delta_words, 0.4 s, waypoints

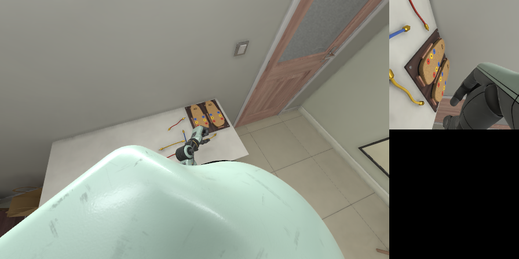R 80 749 377, 70 68 20, -17 -11 98, 11, tips 19 35 148, 21 77 150, 8 52 90, -14 48 79. Base. Head 43 60. Camera 1721, 0 87 50, 100 0 0

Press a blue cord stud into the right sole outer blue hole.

R left 51 down 3 near 21 tipnear 1 ccw 14 tipright 4 close 1t500500500i500500500m500500500r500500500 B500500500
